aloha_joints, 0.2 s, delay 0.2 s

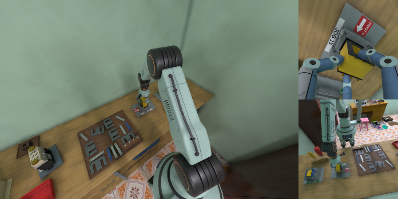R joints 15 42 92 3 39 -13, 543 -144 115, 6 0 -100, 100 -7 6, 37, tips 0 -18 144, 29 13 147, -28 13 147. Torso joints 316. Base. Camera 34 164 768, 55 -39 -73, -58 -82 0
[0.261, 0.728, 1.605, 0.054, 0.676, -0.229, 0.26, 0.000, -0.018, 0.144, 0.029, 0.013, 0.147, -0.028, 0.013, 0.147, 0.316, 0.000, 0.000, 0.000]

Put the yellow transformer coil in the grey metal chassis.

[0.256, 0.717, 1.643, 0.056, 0.627, -0.227, 0.16, 0.000, -0.010, 0.140, 0.001, 0.004, 0.134, 0.001, 0.005, 0.134, 0.317, 0.000, 0.000, 0.000]
